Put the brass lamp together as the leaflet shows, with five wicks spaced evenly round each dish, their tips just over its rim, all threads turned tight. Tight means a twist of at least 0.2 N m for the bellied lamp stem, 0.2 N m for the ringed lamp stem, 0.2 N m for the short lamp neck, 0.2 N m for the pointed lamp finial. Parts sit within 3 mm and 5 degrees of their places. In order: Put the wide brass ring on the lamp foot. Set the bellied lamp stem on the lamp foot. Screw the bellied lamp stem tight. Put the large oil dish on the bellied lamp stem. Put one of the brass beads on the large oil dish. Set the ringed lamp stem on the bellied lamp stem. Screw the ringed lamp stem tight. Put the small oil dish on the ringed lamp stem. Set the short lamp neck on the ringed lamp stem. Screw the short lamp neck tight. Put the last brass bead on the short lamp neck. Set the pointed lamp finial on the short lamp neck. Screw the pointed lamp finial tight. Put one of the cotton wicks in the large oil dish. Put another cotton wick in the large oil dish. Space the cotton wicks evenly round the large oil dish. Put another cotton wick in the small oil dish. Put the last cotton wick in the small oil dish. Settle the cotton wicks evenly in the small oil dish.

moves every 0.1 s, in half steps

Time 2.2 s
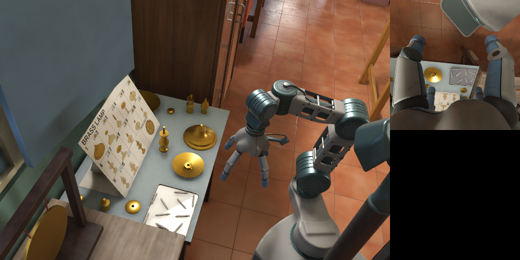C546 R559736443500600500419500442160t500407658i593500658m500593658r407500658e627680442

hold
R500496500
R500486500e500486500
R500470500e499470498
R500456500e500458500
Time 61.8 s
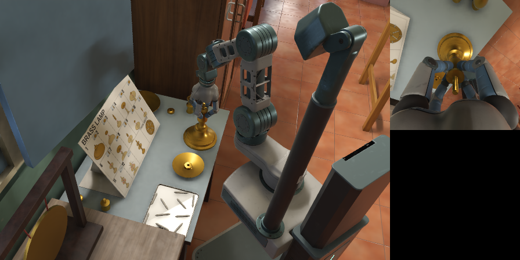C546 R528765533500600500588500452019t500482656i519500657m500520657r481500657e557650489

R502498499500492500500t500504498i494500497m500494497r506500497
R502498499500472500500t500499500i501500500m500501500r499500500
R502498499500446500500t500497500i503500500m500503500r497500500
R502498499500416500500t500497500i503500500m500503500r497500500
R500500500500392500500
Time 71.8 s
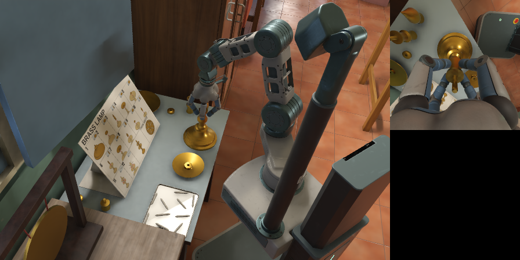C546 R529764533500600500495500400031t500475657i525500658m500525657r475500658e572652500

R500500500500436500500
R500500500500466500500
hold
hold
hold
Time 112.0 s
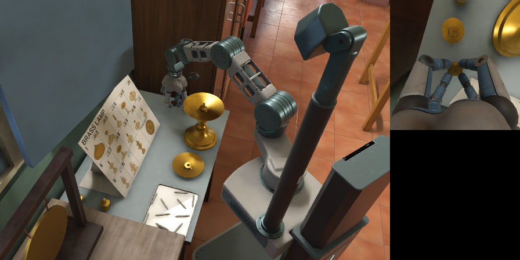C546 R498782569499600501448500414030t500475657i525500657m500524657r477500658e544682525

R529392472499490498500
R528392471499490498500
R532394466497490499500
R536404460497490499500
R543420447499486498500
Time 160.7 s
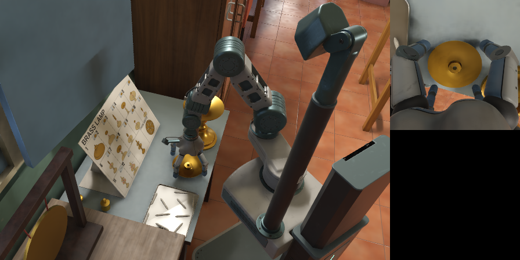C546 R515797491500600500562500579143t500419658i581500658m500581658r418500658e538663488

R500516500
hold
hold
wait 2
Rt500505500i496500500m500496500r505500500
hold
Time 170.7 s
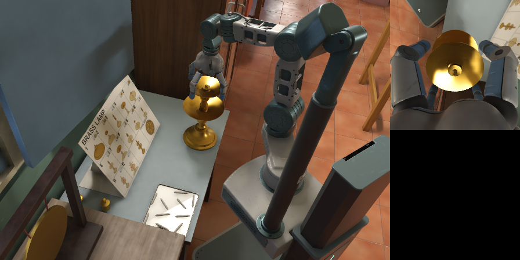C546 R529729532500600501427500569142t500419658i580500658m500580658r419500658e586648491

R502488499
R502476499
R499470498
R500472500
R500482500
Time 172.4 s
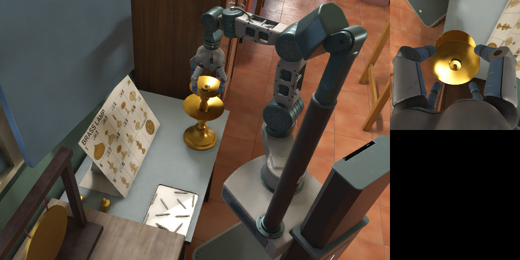C546 R529722532500600501427500569115t500433658i568500658m500567658r433500658e587648490

Rt500498500i501500500m500502500r498500500
Ri502500499
hold
hold
R496484496500498500500t500503500i497500500m500498500r502500500
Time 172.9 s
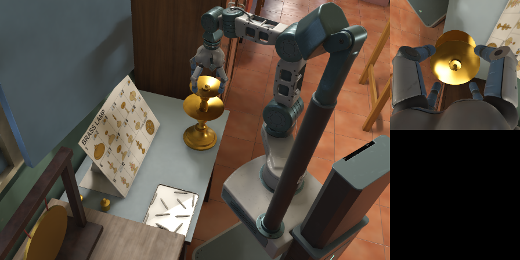C546 R529722532500600501427500569118t500432658i568500657m500568658r432500658e587648490

R491470487t500511500i488500500m500490500r510500500
R475480463501496502500t500511500i488500500r511500500
R456498439501492502500t500511500i488500500m500489500r511500500
R444508423500490500500t500512500i488500500m500489500r511500500
R438512415500488500500t500512500i488500500m500488500r512500500
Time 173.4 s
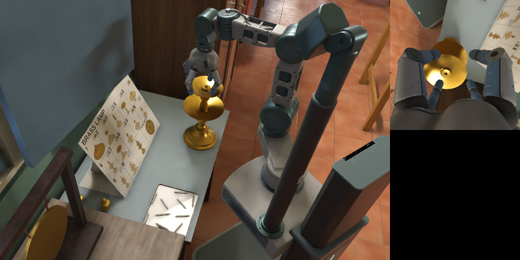C546 R520719520500600501424499565089t500447658i553500658m500555658r445500658e585648487

R436512411500488500500t500512500i488500500m500488500r512500500
R436514411500488500500t500513500i488500500m500487500r513500500
R436514411500488500500t500513500i488500500m500487500r513500500
R436514411498488501500t500506499i493500499m500487499r512500499
R436512411498488501500t500505499i494500499m500493499r507500499
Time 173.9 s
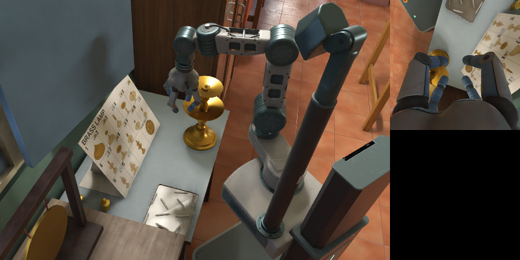C546 R503723496500600502417499556051t500466658i536500658m500536658r464500658e574648484

R436514411500488500500i497500499m500497499r503500499
R436514411501488502500t500507498i491500497m500492497r508500497
R437516413499486503500t500501500i498500500m500497499r503500499
R440522416498484501500t500505499i492500498m500490497r510500497
R440530418500482500500t500499501i501500501m500500501r500500501
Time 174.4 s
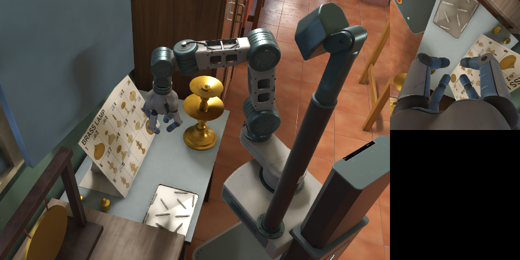C546 R486727472500600502411499545038t500471656i529500656m500528656r472500656e557649477

R441538422500476500500t500497501i503500502m500504502r496500502
R443544425498472501500i504500502
R445554429498468501500m500503501
R447562433498464501500
R448568434498462501500e435534467
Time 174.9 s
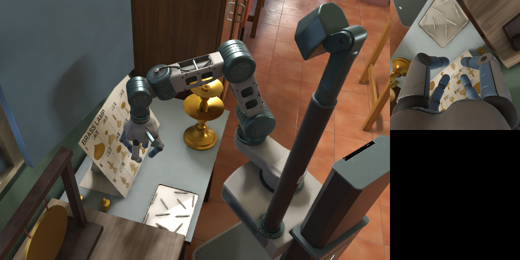C546 R471740452500600501402500520043t500469657i531500657m500531657r469500657e538654467

R448572436499462503500
R449574438499460503500
R448572436498460501500
R448572441498460501500
R448572450499460503500
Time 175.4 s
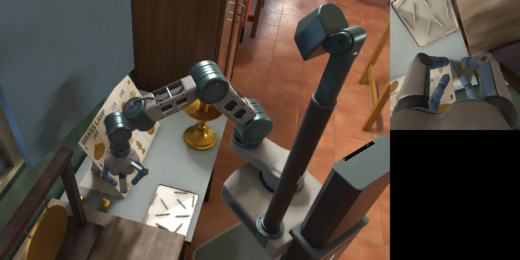C546 R457760435500600500401500483044t500468657i531500657m500531657r469500658e520666456

R446572471499462503500
R442570495498464501500
R440568527498466501500
R443562546499468503500
R457550544501476502500
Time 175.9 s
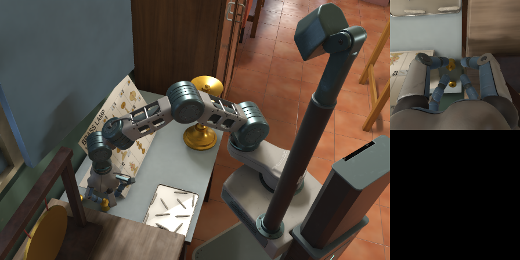C546 R442778435500600500412500452044t500468657i531500657m500531657r469500658e504681452

R471536532501486502500
R486520516
R495506507499498503500
hold
hold
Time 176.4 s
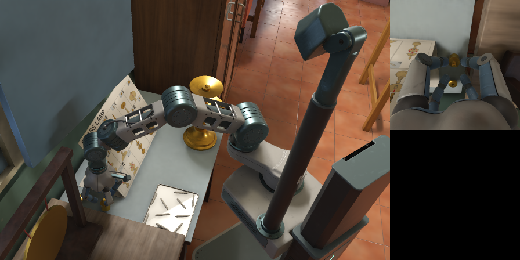C546 R438783439499600500416499446044t500468657i531500657m500531657r468500658e501685453

hold
R501516502
R501536502
R498546501
R498546501
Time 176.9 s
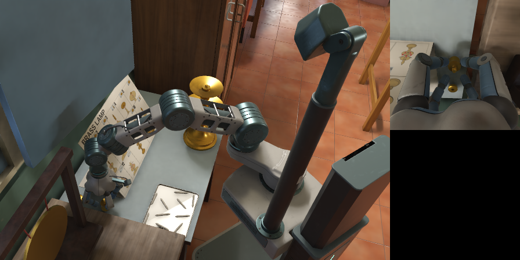C546 R438791439500600500416500446044t500468657i531500657m500531657r468500658e500689453

R500540500
R501532502
R500518500
R500506500
R502502499502500499500m500501500
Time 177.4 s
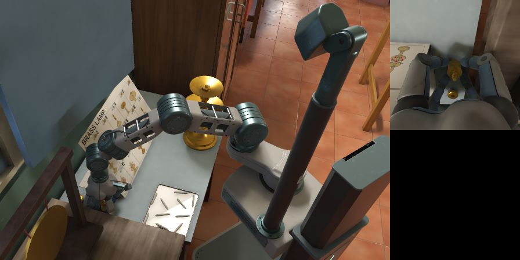C546 R438797439499600500415499447043t500468657i531500657m500531657r468500658e498692453

hold
hold
Rt500505500i494500500m500495500r506500500
Rt500511500i489500500m500489500r512500500
Rt500506500i495500500m500495500r506500500
Rt500507497i489500495m500490496r511500495
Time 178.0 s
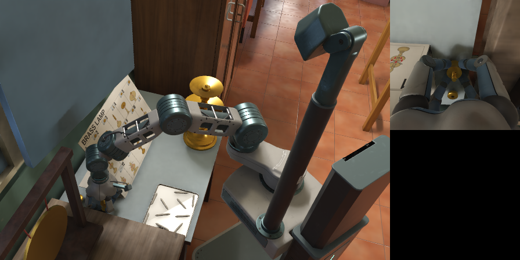C546 R438797439500600500415500447028t500477657i524500657m500523657r476500658e498693452

Rt500515493i477500488m500477489r523500488
Rt500515493i476500488m500477488r524500487
R500494500t500514493i478500488m500478488r524500487
R502474499500494500500t500515492i476500487m500477487r525500486
R508448498500486500500
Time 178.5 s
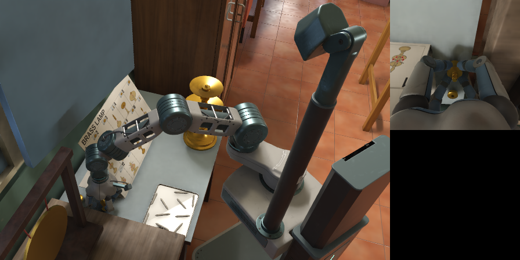C546 R438795439500600500416500445021t500480655i519500656m500519656r480500656e498692452

R521422497500462500500
R537406497500438500500t500516492i475500485m500475485r526500485e549442518
R545402505500432500500t500518490i471500482m500472482r530500482e556438524
R546406517499438498500t500521488i468500479m500468479r533500479
R547412532499450498500i467500477m500467477r534500477
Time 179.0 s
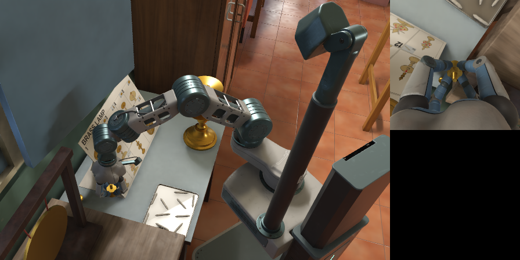C546 R447772440499600500452499412020t500480655i519500656m500519655r480500656e511676457

R547416546501460497500m500467478
R548416557502466499500t500521488
R548418561500468500500
R549420563499470498500
R549422563501470497500
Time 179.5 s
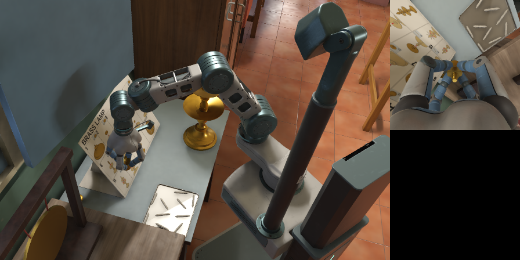C546 R460750455499600500483499402020t500480655i519500655m500519655r480500656e528662468

R551426562501470497500
R553430563501472497500
R556438568500474500500
R560448571500476500500
R563456574501476497500
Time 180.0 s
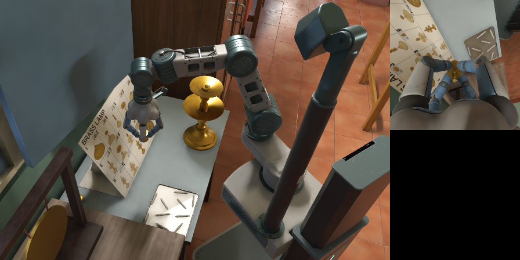C546 R474733472499600500508500400020t500480655i519500655m500519655r480500656e546654478

R566462575501478497500
R569470577500480500500
R572474578500480500500
R573476580501480497500
R572478578501482497500
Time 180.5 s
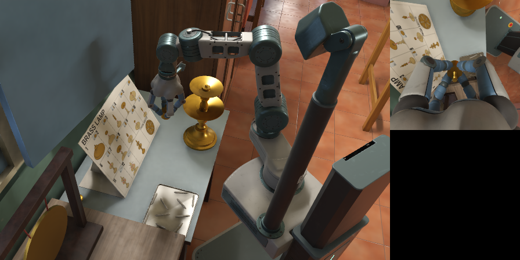C546 R493725493499600500528500404020t500480655i519500655m500519655r480500656e564650485

R572478578500482500500
R573476580500480500500
R573476580502480499500
R572478578502482499500
R572478578500482500500
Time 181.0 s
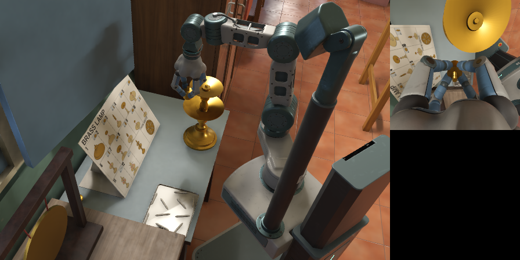C546 R512719514499600500544500410020t500480655i519500655m500519655r480500656e580648489

R572478578500482500500
R565480573501482497500
R554486560501484497500
R535504539500490500500
R518518518
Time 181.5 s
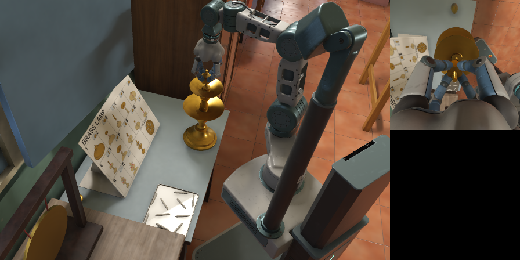C546 R528716532499600500557500418020t500480655i519500655m500519655r480500656e588648491

R505516506
R499504503502500499500
R500500500
Ri467499477m499467477r534499478
hold
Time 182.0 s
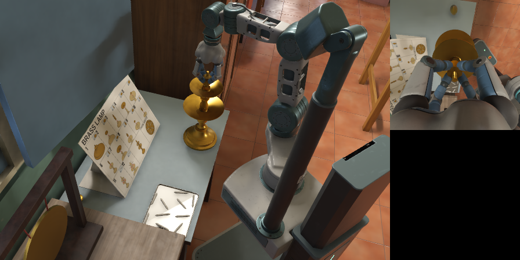C546 R528718533500600500557500418020t500480655i519500655m500519655r480500656e588648491

hold
R502500499
R504504498
R502506499
R500508500
R500508500
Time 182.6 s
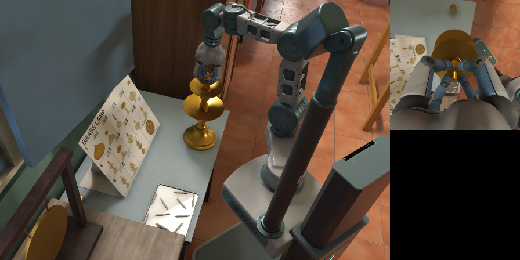C546 R529720532500600500557500418020t500480655i519500655m500519655r480500656e588648491

R500508500
R502510499
R500510500
R500506500
R500498500
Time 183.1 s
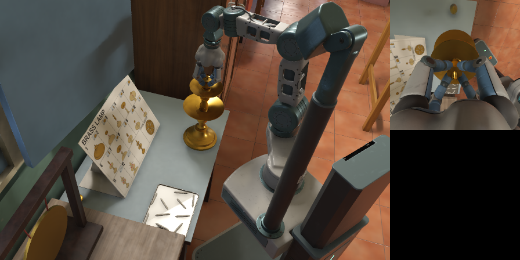C546 R529722533500600500557500418020t500480655i519500655m500519655r480500656e588648492

hold
Ri467499477m499467477r534499478
Ri467499477m499467477r534499478
Ri467499477m499467477r534499478
Ri467499477m499467477r534499478
R501498497500506500500t500519490i469499480m499469480r531499481
R501498497500524500500t500517492i472498483m499472483r528498484
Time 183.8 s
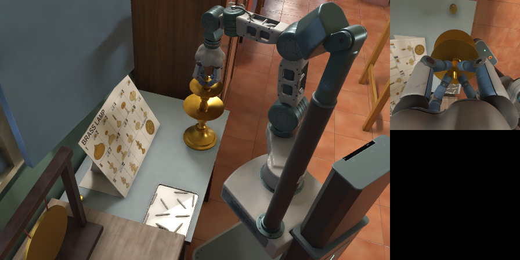C546 R529722532500600500556500417020t500480655i519500655m500519655r480500656e588648492

R501498497500548500500t500515493i474498485m499475485r525498486
R501500497500582500500t500514493i476498486m499476486r524498487
R502500499500610500500i477498487m499477487r523498488
R502500499500620500500t500513494i478498487m499478487r522498488
R502500499500620500500i478498488m498479488r522498488
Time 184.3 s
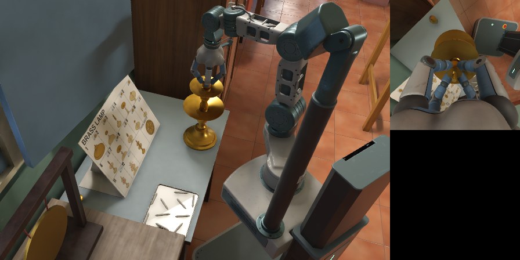C546 R529722532499600500481500402021t500479656i519500656m500519656r480500656e587648490

R502500499500620500500t500512494i479498488m498479488r522498488
R502500499497622499500i479498488m498479488r521498488
R502500499497622499500i479498488m498479488r521498488
R502500499500620500500i479498489m498479489r521498489
R502500499500620500500i480498489m498479488r521498489
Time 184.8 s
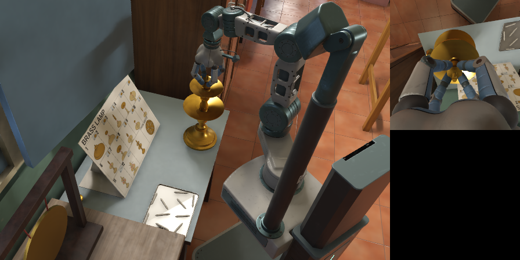C546 R528722532499600501403500474021t500480656i519500656m500519656r480500656e585647488

R504500498498620501500i480498489m498479488r521498489
R504500498497620499500t500511495i480498489m498479488r521498489
R504500498497620499500i480498489m498479488r521498489e493500495
R504500498500620500500i480498489m498479488r520498489
R504500498500620500500i480498489m498479488r520498489
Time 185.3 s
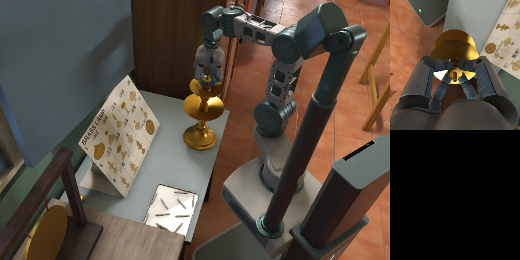C546 R528722533499600501434499576021t500480656i519500656m500519656r480500656e583647485

R504500498498622501500i479498489m498479488r520498489
R504500498498620501500i479498489m498479488r520498489
R503500496499620498500i479498489m498479488r520498490
R503500496499620498500i479498488m498479488r520498490
R503500496498620501500i479498488m498479488r520498490
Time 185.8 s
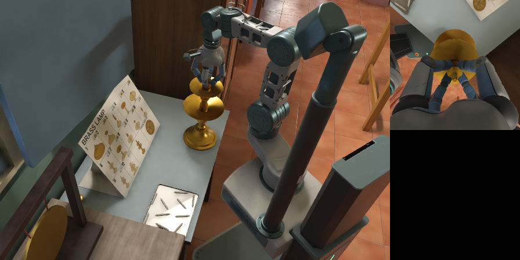C546 R529722533500600500540500592021t500479656i520500656m500519656r480500656e579647481

R503500496500620500500i479498488m498479488r520498490e488500486
R503500496500620500500i479498488m498479488r520498490
R503500496500620500500i479498488m498479488r520498490
R501500497500620500500i479498488m498479488r520498489
R501500497500614500500i479498488m498480488r520497489
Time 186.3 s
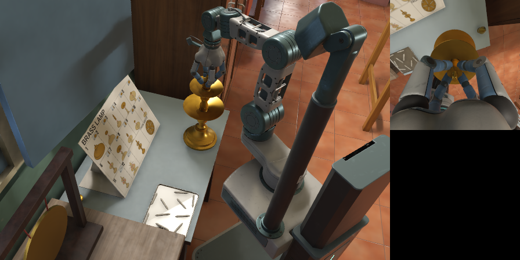C546 R529722533500600500600500504021t500479656i520500656m500519656r480500656e575647477

R501500497500592500500i479497488m498479488r520497489
R501500497500562500500i479497488m498480488r520497489
R501500497500530500500i479497488m498480488r520497489
Ri479497488m498480488r520497489
Ri479497489m498480489r520497490
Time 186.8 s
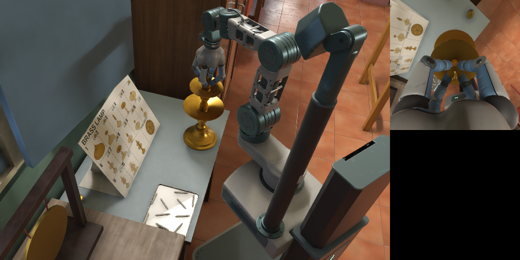C546 R529722533499600501590501456021t500479656i519500656m500519655r480500656e572647475

Ri479497489m498480489r520497490
R500498500500500500500i479497488m498480488r520497489
Ri479497488m498480488r520497489
Ri479497488m498480488r520497489
Ri479497488m498480488r520497489
R500500500t500509496i484498492m498485492r515498493
R501500497500498500500t500503499i494499498m499495498r505499498
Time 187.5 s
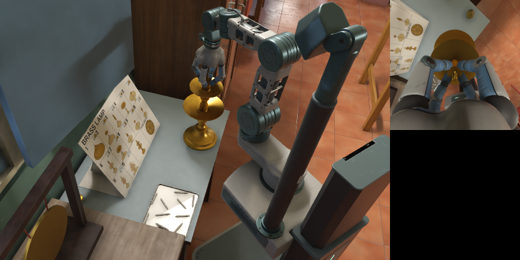C546 R529722533499600501590501456021t500479656i520500656m500519656r480500656e572647475

R501500497500492500500t500499500i501500500m500501500r499500500
R501502497499472498500t500497500i503500500m500503500r497500500
R501502497499448498500r497500500
R500500500500418500500
R500500500500394500500t500499500m500501500
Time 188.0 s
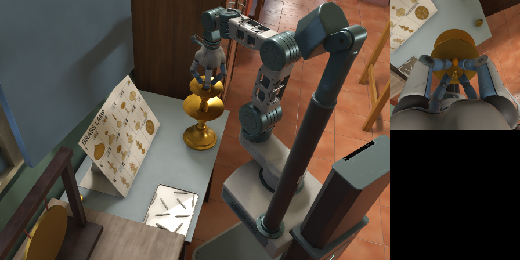C546 R529722532500600500600500503028t500476656i523500656m500522656r476500657e574647476

R500500500500384500500t500500499i500500499
R500500500500382500500t500500499
R500500500500382500500
R500500500500382500500t500500501
R500500500500384500500t500500501e520500522
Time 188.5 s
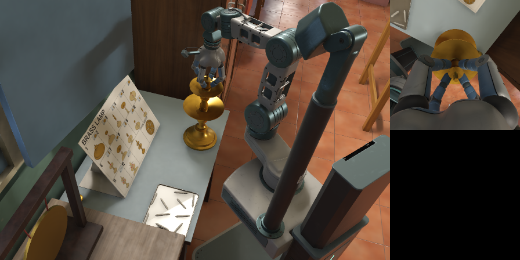C546 R529722532500600501543500590028t500476656i524500656m500523656r476500657e578647480

R500498500500384500500i499500500
R500498500498382501500
R500500500498382501500
R500500500500382500500
R500500500500382500500
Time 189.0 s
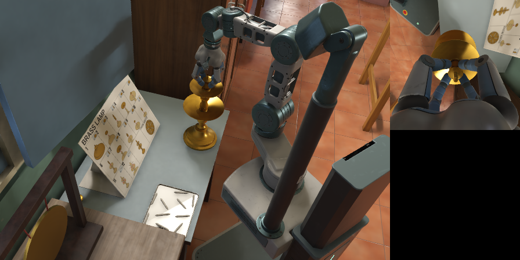C546 R529722532500600500439500580029t500476656i523500656m500524656r476500657e582647485

R500500500500382500500m500499499
R500500500500382500500
R500500500500384500500
R500500500500384500500
R500500500500382500500
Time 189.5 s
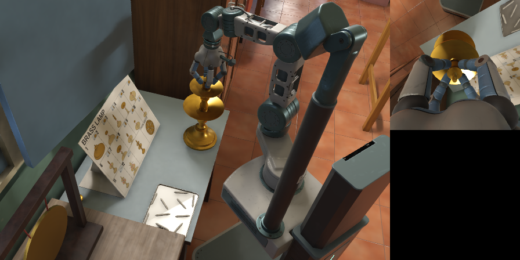C546 R529722532500600500401500483028t500476656i523500656m500523655r476500657e585647488

R502500499500382500500i501500501m500501501r499500500
R500500500501382502500t500499500i502500501
R500500500501382502500r499500500
R500500500502382499500t500498500i502500500m500502500r498500500
R500500500502388499500t500498501i502500501m500503501
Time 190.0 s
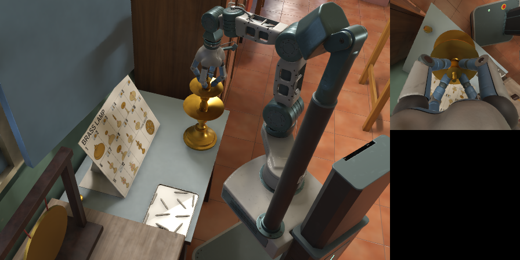C546 R529722532500600500471500404032t500474656i525500657m500525656r474500657e586648490

R500500500500408500500i502500501
R500500500500432500500t500499501r499500501
R500498500500464500500i501500500
R500498500500488500500i501500500
hold
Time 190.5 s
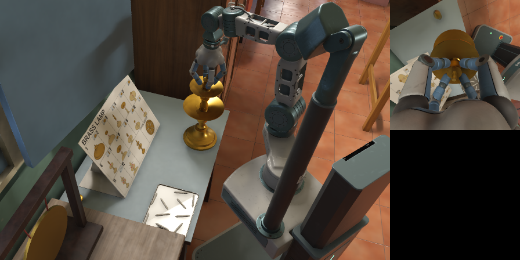C546 R529722532500600500513500401035t500473657i527500657m500527657r473500658e587648491

hold
R500500500501502502500t500505500i495500500m500496501r506500500
R500500500500506500500
R500500500500522500500t500505500i495500500m500495500r506500500
R498500501500544500500t500501500i495500500m500494500r506500500
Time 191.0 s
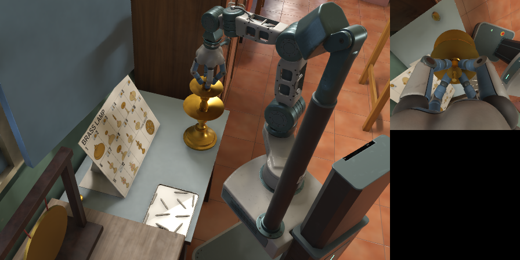C546 R529722532500600500501500400026t500477658i522500658m500522658r478500658e587648490

R500500500500576500500i495500500m500494500r501500500
R502500499500604500500i499500500m500497500r500500499
R500502500500618500500t500507497i492500496m500492496r511500495
R500502500500620500500t500513494i483500491m500483490r522500489e497500499
R500500500500620500500t500517492i477500487m500476486r527500486
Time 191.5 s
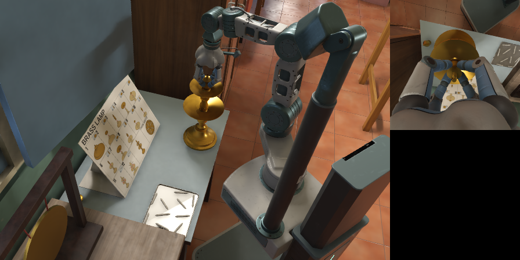C546 R528722532500600501417500444021t500479657i519500657m500519657r479500658e586648489

R502500499498620501500
R502498499498620501500
R502498499499620498500
R502498499499620498500
R504498498498618501500
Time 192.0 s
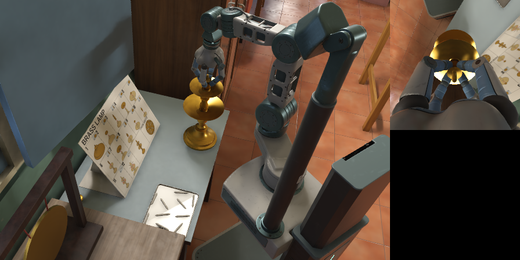C546 R528722532500600500413500550020t500480657i519500657m500519657r479500658e584647487

R504498498498618501500
R504498498500620500500
R503498496499620498500
R503498496498620501500
R503500496498620501500
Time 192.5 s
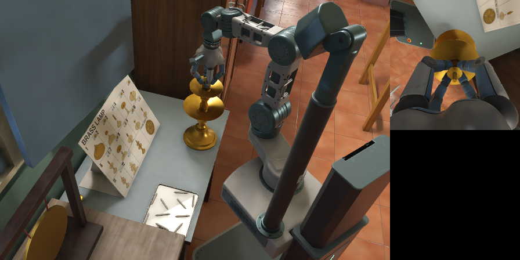C546 R528722533499600500507500600020t500480657i519500657m500519657r480500658e581647483

R503498496500620500500
R503498496499618498500e487500487
R503498496499618498500
R502498495500620500500
R502498495500620500500
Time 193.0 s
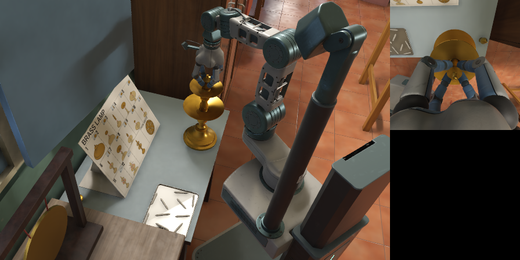C546 R529722533500600500592500538020t500479657i519500657m500519657r480500658e576647479

R500498496500618500500
R500498496500614500500
R500498496500594500500e488500488
R500498496500568500500
R499498498500538500500
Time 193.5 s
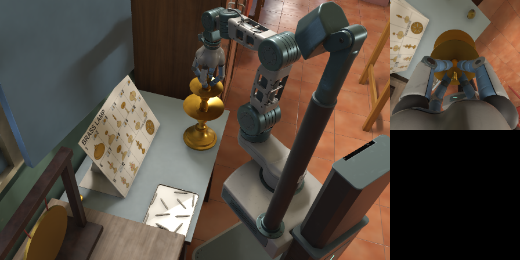C546 R529722533499600500590500456020t500479657i519500657m500519657r480500658e572647475

hold
hold
Ri478501488m501478487r525501486
Rt500511495i483501491m501483491r519501490
R498498496500496500500t500504498i494500497m500494497r507500497
R498498496500490500500t500499500i501500500m500501500r499500500
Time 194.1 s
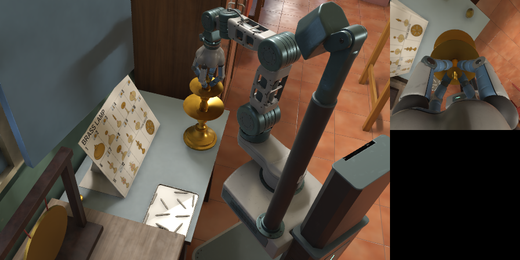C546 R529722533500600500589500455022t500479657i520500657m500520657r479500658e572647475

R499500498500472500500t500497500i503500500m500503500r497500500
R499500498500446500500t500496500i504500500m500504500r495500500
R500500500500416500500
R500500500500392500500t500499500
R500500500500382500500i501500500m500503500r498500500
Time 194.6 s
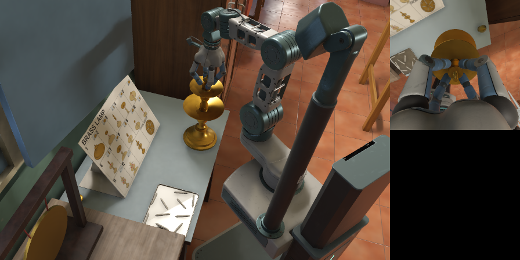C546 R529722532500600500597500523030t500475657i525500657m500524658r474500658e574647477

R500500500500380500500i501500500
R500500500500380500500t500499500i501500500
R501498502500380500500i501500500e524500522
R501498502500380500500i501500500
R502500499498380501500
